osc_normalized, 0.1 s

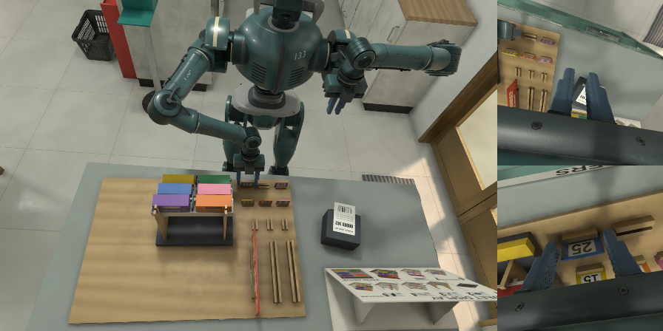R 377 -68 39, 26 3 -97, -8 100 1, 56. L 300 168 385, -1 -1 -100, -8 100 -1, 16. Base. Camera 984 -133 1086, -54 5 -84, -3 100 9

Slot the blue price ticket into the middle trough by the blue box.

[0.000, 0.000, 0.000, 0.000, 0.000, 0.000, 0.71, 0.000, 0.000, 0.000, 0.000, 0.000, 0.000, 0.71, 0.000, 0.000, 0.000]
